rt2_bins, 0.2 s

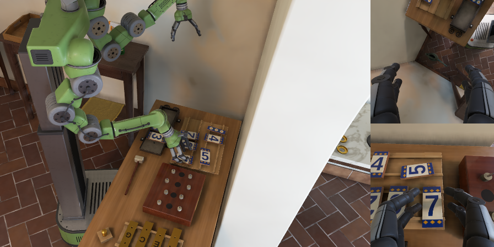R 501 -171 864, 56 -18 -81, -31 -95 0, 49, tips 18 -32 147, 18 32 147, -18 41 147, -18 -31 146. L 547 426 1162, 19 -17 -97, -98 -9 -18, 126, tips 18 74 147, 18 -74 147, -18 -74 147, -18 74 147. Base. Camera 268 -1269 2209, 14 69 -71, 99 -11 8

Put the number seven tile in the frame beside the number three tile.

0 129 133 121 128 128 128 155 128 128 128 128 128 128 128 128 128 128 128 128 128 128 128 128 128 128 0 128 128 128 128 128 128 128 128 128 128 128 128 128 128 128
